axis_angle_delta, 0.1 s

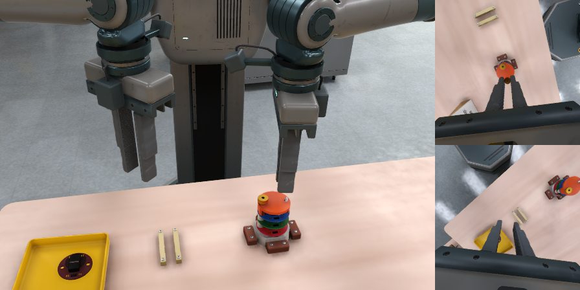R 625 -147 144, 0 0 -100, 67 75 0, 30. L 642 81 118, 1 0 -100, -99 11 -1, 16. Camera 1161 -69 532, -83 7 -55, 8 100 0

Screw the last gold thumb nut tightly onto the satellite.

right position: 0.0 0.0 0.0
left position: 0.0 0.1 -0.2; gripper: 0.0
